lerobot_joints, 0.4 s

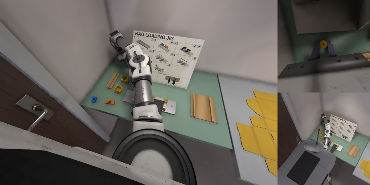R joints -12 92 -102 36 -92 96 -51, 860 283 837, 3 -30 -95, -99 -14 1, 24. Torso joints 588. Base. Camera 241 20 1371, 57 16 -81, 27 -96 0
{"j1.pos": -12.1, "j2.pos": 92.4, "j3.pos": -102.3, "j4.pos": 36.2, "j5.pos": -91.9, "j6.pos": 96.4, "j7.pos": -50.6, "grip.pos": 22, "t1.pos": 588.4, "forward.pos": 0.0, "left.pos": 0.0, "turn_left.pos": 0.0}

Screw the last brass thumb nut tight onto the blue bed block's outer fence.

{"j1.pos": -12.1, "j2.pos": 93.6, "j3.pos": -102.0, "j4.pos": 36.3, "j5.pos": -91.5, "j6.pos": 97.5, "j7.pos": -50.8, "grip.pos": 0, "t1.pos": 588.5, "forward.pos": 0.1, "left.pos": 0.1, "turn_left.pos": 0.0}
